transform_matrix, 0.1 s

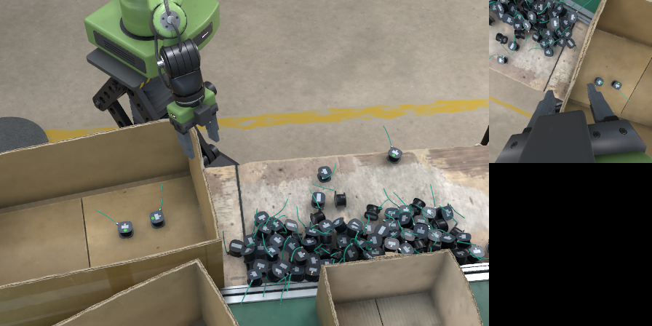R 416 -237 1035, 20 -3 -98, -14 -99 0, 60. Camera 1098 -913 2148, -40 48 -78, 77 63 0
matrix: 0.969 -0.141 0.204 0.416 -0.137 -0.990 -0.031 -0.237 0.206 0.002 -0.978 1.035; gripper: 0.060

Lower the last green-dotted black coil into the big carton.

matrix: 0.962 -0.106 0.253 0.445 -0.103 -0.994 -0.024 -0.193 0.255 -0.003 -0.967 1.048
